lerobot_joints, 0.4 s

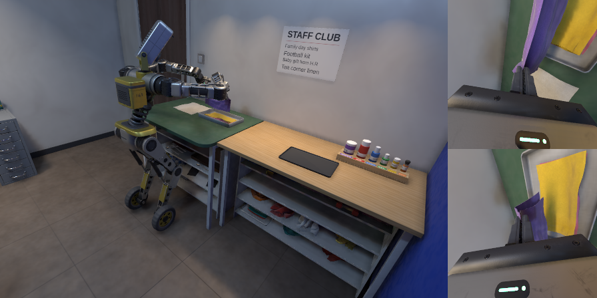R joints 88 59 -82 106 61 -72 -37, 558 -280 985, 61 -4 -79, -79 4 -61, 2. L joints 99 0 -96 75 -116 76 -13, 568 -73 986, 60 -3 -80, -80 4 -60, 2. Torso joints 368. Base. Camera -845 -1287 1451, 72 51 -47, 61 -79 6
{"right_j1.pos": 87.9, "right_j2.pos": 58.9, "right_j3.pos": -81.9, "right_j4.pos": 105.6, "right_j5.pos": 61.4, "right_j6.pos": -72.4, "right_j7.pos": -37.3, "right_grip.pos": 2, "left_j1.pos": 99.1, "left_j2.pos": 0.4, "left_j3.pos": -96.2, "left_j4.pos": 75.1, "left_j5.pos": -115.6, "left_j6.pos": 75.7, "left_j7.pos": -13.0, "left_grip.pos": 2, "t1.pos": 367.8, "forward.pos": 0.0, "left.pos": 0.0, "turn_left.pos": 0.0}

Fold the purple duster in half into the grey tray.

{"right_j1.pos": 85.3, "right_j2.pos": 62.1, "right_j3.pos": -80.8, "right_j4.pos": 97.2, "right_j5.pos": 59.9, "right_j6.pos": -62.4, "right_j7.pos": -45.8, "right_grip.pos": 0, "left_j1.pos": 96.8, "left_j2.pos": -13.5, "left_j3.pos": -97.7, "left_j4.pos": 53.4, "left_j5.pos": -119.2, "left_j6.pos": 69.6, "left_j7.pos": -17.8, "left_grip.pos": 0, "t1.pos": 367.8, "forward.pos": 0.1, "left.pos": -0.1, "turn_left.pos": 0.0}
